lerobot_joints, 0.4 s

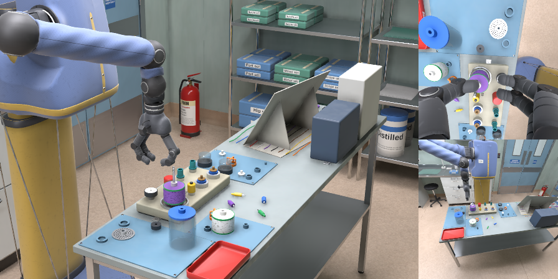R joints 111 48 -118 123 -73 5 -17, 634 -265 162, 1 0 -100, -100 1 -1, 33, tips 0 -28 159, 15 27 160, -15 27 160. Torso joints 804. Base. Camera 1766 -1876 1052, -46 80 -38, 87 50 0
{"j1.pos": 110.9, "j2.pos": 47.8, "j3.pos": -117.7, "j4.pos": 122.9, "j5.pos": -72.8, "j6.pos": 4.6, "j7.pos": -17.0, "grip.pos": 22, "thumb_x.pos": 0.0, "thumb_y.pos": -28.5, "thumb_z.pos": 158.7, "index_x.pos": 15.2, "index_y.pos": 26.9, "index_z.pos": 160.4, "middle_x.pos": -15.2, "middle_y.pos": 27.1, "middle_z.pos": 159.8, "t1.pos": 804.4, "forward.pos": 0.0, "left.pos": 0.0, "turn_left.pos": 0.0}

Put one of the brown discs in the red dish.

{"j1.pos": 108.8, "j2.pos": 37.1, "j3.pos": -115.1, "j4.pos": 119.5, "j5.pos": -71.0, "j6.pos": 6.2, "j7.pos": -9.8, "grip.pos": 22, "thumb_x.pos": 0.0, "thumb_y.pos": -28.6, "thumb_z.pos": 158.7, "index_x.pos": 15.2, "index_y.pos": 27.5, "index_z.pos": 160.3, "middle_x.pos": -15.2, "middle_y.pos": 27.2, "middle_z.pos": 159.8, "t1.pos": 805.4, "forward.pos": 0.0, "left.pos": 0.1, "turn_left.pos": 0.0}
